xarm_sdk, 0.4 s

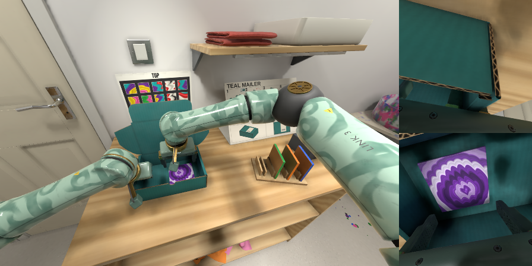R 586 -39 41, 26 -2 -97, 2 100 -1, 104. L 571 108 21, 53 -2 -85, 3 100 0, 9. Base. Head -15 36. Camera 216 -23 445, 78 -21 -59, -26 -97 0
right.set_servo_cartesian([586.3, -39.0, 41.5, -179.3, 15.0, 179.1])
right.set_gripper_position(803)
left.set_servo_cartesian([570.8, 108.3, 21.5, -179.8, 32.2, 178.4])
left.set_gripper_position(72)
base.move(0.0, 0.0, 0.0)
head.move(-14.9, 36.0)

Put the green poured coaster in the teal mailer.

right.set_servo_cartesian([568.9, -42.8, 112.4, -178.5, 14.8, 182.7])
right.set_gripper_position(849)
left.set_servo_cartesian([571.4, 108.9, 17.8, -179.6, 33.4, 178.4])
left.set_gripper_position(61)
